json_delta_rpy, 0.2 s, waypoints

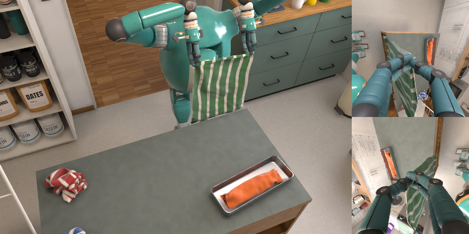R 319 -147 1245, 48 -1 -88, -88 1 -48, 0, tips 0 -3 145, 12 0 145, -12 6 148. L 315 118 1234, 48 0 -88, 88 -1 48, 0, tips 0 6 145, 12 -3 146, -12 -5 146. Base. Camera 1281 -576 2101, -62 22 -76, 34 94 -1

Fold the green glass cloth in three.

{"right": {"position": {"x": 17.3, "y": 0.0, "z": -1.1}, "rotation": {"roll": 0.1, "pitch": 1.1, "yaw": 0.0}, "thumb": {"thumb_x": 0.0, "thumb_y": 25.3, "thumb_z": -16.1}, "index": {"index_x": 0.0, "index_y": -16.3, "index_z": -9.4}, "middle": {"middle_x": 0.0, "middle_y": -23.7, "middle_z": -13.6}}, "left": {"position": {"x": 17.4, "y": -0.1, "z": -1.1}, "rotation": {"roll": -0.2, "pitch": 0.7, "yaw": 0.0}, "thumb": {"thumb_x": 0.0, "thumb_y": -25.6, "thumb_z": -15.9}, "index": {"index_x": 0.0, "index_y": 18.6, "index_z": -10.2}, "middle": {"middle_x": 0.0, "middle_y": 20.1, "middle_z": -11.3}}}
